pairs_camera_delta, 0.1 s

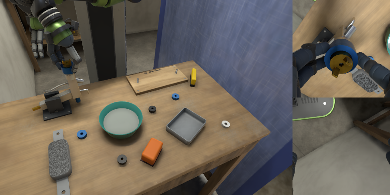R -452 -221 840, -6 83 56, 4 56 -82, 126, tips 0 -75 146, 12 74 147, -12 74 147. L -263 -105 628, -6 71 70, 88 37 -30, 34, tips 0 27 144, 12 -24 146, -12 -24 146. Camera 563, 6 -71 -70

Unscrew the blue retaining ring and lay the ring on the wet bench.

R: position x=+0 y=+0 z=+0 index index_x=+0 index_y=+0 index_z=+0 middle middle_x=+0 middle_y=+0 middle_z=+0 | L: position x=+0 y=-2 z=-2 rotation rx=+0.2 ry=-0.3 rz=-0.4 grip=-15 thumb thumb_x=+0 thumb_y=-30 thumb_z=-13 index index_x=+0 index_y=+25 index_z=-9 middle middle_x=+0 middle_y=+26 middle_z=-10
